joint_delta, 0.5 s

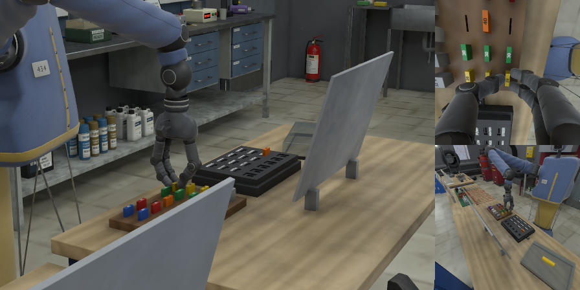R joints 122 43 -125 128 -67 11 5, 607 -228 49, 0 0 -100, -96 26 0, 7, tips 0 -15 177, 15 14 178, -15 14 179. Torso joints 598. Base. Camera 1141 -1853 624, -25 93 -27, 97 26 1

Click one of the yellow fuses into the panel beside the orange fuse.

R525497514498486534503493t500506497i500495498m500495498 B500500500
